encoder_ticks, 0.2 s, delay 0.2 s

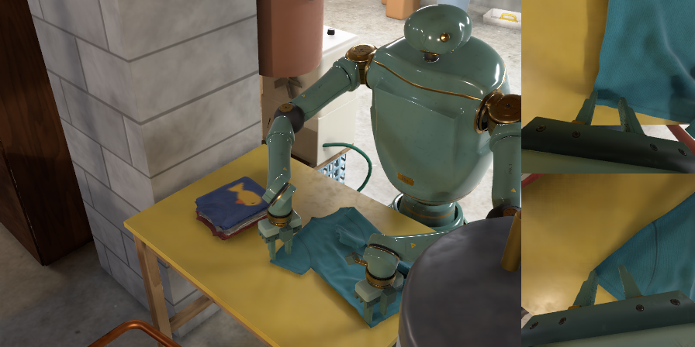R joints 88 9 -90 55 -130 95 123, 619 -73 23, 0 -1 -100, -97 24 0, 38. L joints 77 35 -72 75 102 -104 -30, 594 246 20, -1 0 -100, -99 17 1, 38. Torso joints 217. Base. Camera 1382 776 1098, -52 -63 -58, -75 66 -3
3053,2147,1021,2673,568,3130,3442,38,2923,2449,1225,2904,3205,865,1708,38,217,0,0,2048

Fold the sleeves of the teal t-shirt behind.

3050,2146,1022,2669,567,3128,3446,38,2920,2448,1225,2903,3200,869,1706,38,217,0,0,2048
